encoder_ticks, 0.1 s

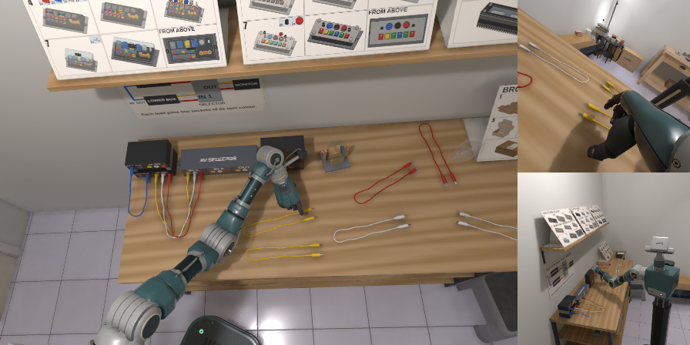R joints -9 49 104 55 -42 -116 121, -143 -705 62, -19 -14 -97, -64 77 2, 54, tips 15 0 124, 15 95 125, 6 43 74, -10 40 66, -22 39 60. Torso joints 744. Base. Camera -307 -300 1276, 25 -34 -91, -90 -42 -10
1942,2604,3227,2673,1573,723,3424,54,15,0,124,15,95,125,6,43,74,-10,40,66,-22,39,60,744,0,0,2048

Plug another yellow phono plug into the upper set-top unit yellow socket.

1941,2608,3248,2663,1585,745,3429,54,15,0,124,15,95,125,6,43,74,-10,41,66,-22,39,60,744,0,0,2048
